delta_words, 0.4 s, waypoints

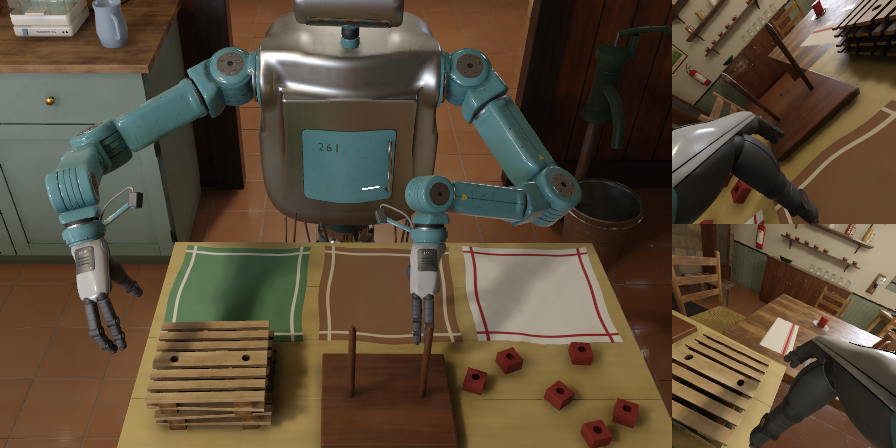R -336 816 781, 34 94 0, -4 1 -100, 96, tips 15 -12 123, 21 106 124, 4 106 125. L 152 913 881, 0 100 0, 0 0 100, 96, tips 15 12 123, 21 -106 124, 4 -106 125. Base. Camera 1779, 0 62 78, 100 0 0

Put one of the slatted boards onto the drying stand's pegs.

R right 1 down 3 near 1t500500500i500500500m500500500 L left 71 up 39 near 9 tipaway 0 B500500500
